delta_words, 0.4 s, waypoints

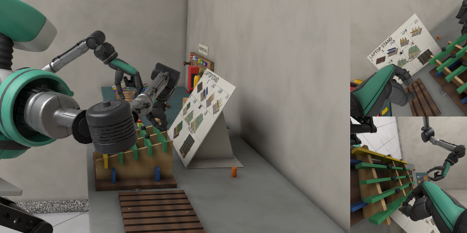R -31 379 1466, 36 86 37, -70 -1 71, 3, tips 16 34 124, 16 59 126, 7 44 65, -10 42 58, -21 41 52. L -152 343 1734, 4 100 -2, -99 4 -10, 23, tips 15 -28 125, 24 -66 125, 7 -66 125, -10 -40 66, -21 -39 60. Base. Camera 531, 1 23 97, 100 -3 0

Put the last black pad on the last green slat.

R left 1 down 2 away 1 tipaway 0 close 3t501506498i501494498m500500501r500500500l500500501 L away 1 open 1t500500500i500500501m500500500r500500500l500500500 B500500501
